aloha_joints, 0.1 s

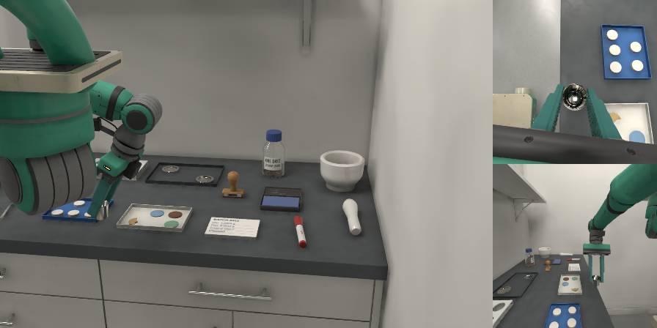R joints -54 108 99 144 -88 -99 10, 407 83 90, 7 48 -88, 99 -15 0, 39. Camera -668 -412 644, 92 12 -37, 13 -99 0
[-0.948, 1.881, 1.730, 2.520, -1.539, -1.725, 0.169, 0.30]

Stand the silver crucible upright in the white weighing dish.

[-0.848, 1.904, 1.680, 2.446, -1.605, -1.742, 0.200, 0.23]
